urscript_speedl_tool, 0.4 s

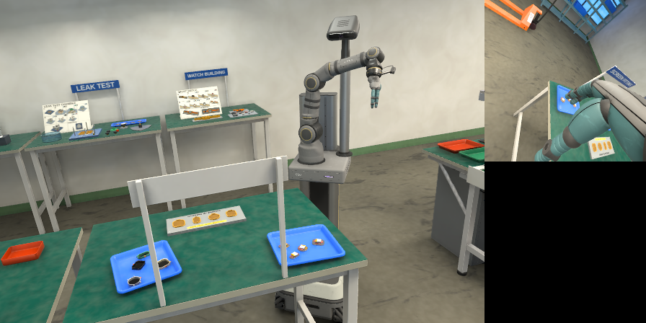R 546 340 1536, 0 100 0, -37 0 -93, 81, tips 13 -10 103, 18 89 104, 3 90 105. Base. Camera 777, -3 34 94, 100 9 0

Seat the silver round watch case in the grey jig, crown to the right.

speedl(in_tool([-0.001, 0.000, 0.000, 0.00, 0.00, 0.00]), a=5)
rq_move(0)
set_thumb([0.000, 0.000, 0.000])
set_index([0.000, 0.000, 0.000])
set_middle([0.000, 0.000, 0.000])
set_base([-0.012, -0.276, 0.543])
